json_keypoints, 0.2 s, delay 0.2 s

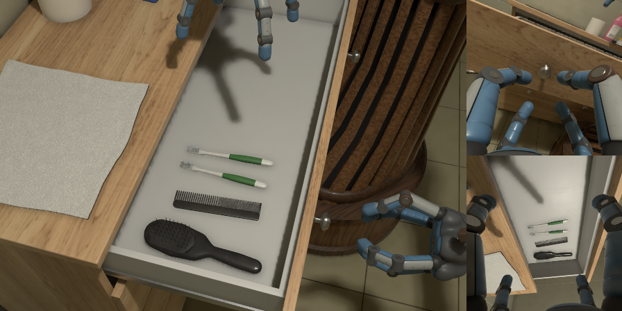R 400 73 268, 15 15 -98, 11 98 17, 195, tips 0 -110 179, 109 0 179, 0 109 179, -109 0 179. L 354 460 51, 70 -70 -14, -21 -39 90, 65, tips 0 43 177, 41 0 178, 0 -42 178, -41 0 178. Camera 755 693 837, -28 -52 -81, -87 49 -1
{"right": {"points": [381.8, 54.5, 385.3, 387.6, -32.7, 249.8, 412.3, 178.1, 286.3], "thumb": [0.0, -109.6, 178.9], "index": [109.4, 0.0, 179.0], "middle": [0.0, 109.4, 179.0], "ring": [-109.4, 0.0, 179.0]}, "left": {"points": [270.3, 544.5, 68.2, 345.5, 444.0, 89.4, 363.1, 476.9, 13.3], "thumb": [0.0, 42.6, 177.5], "index": [41.5, 0.0, 177.9], "middle": [0.2, -41.8, 177.6], "ring": [-41.4, 0.2, 177.6]}}

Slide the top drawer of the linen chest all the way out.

{"right": {"points": [381.7, 54.6, 385.4, 387.5, -32.6, 249.9, 412.1, 178.2, 286.4]}, "left": {"points": [251.3, 564.9, 68.6, 325.0, 461.6, 96.0, 345.6, 500.0, 7.2], "thumb": [0.0, 49.6, 178.5], "index": [49.5, 0.0, 178.9], "middle": [0.2, -49.4, 179.1], "ring": [-48.6, -0.2, 178.4]}}
